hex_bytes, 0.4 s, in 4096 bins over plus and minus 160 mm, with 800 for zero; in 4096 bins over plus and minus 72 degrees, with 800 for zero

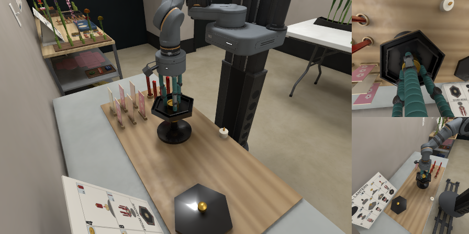R -25 433 615, 0 100 0, 96 0 -26, 44. Base. Camera 594, -2 63 77, 100 3 0

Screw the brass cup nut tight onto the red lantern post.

7F78018008007F980799C800800800
